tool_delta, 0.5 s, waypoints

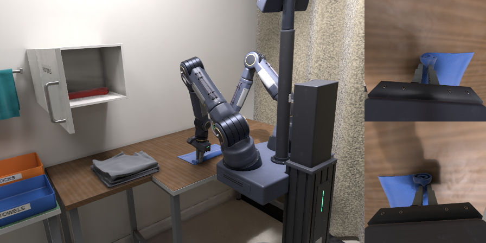R 234 642 1549, -10 98 14, 59 18 -79, 11. L 58 641 1418, -11 98 15, -59 -19 78, 13. Base. Camera 665, -2 28 96, 100 6 0

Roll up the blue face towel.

R502505491463500501497 L502497491538502502495 B500500500
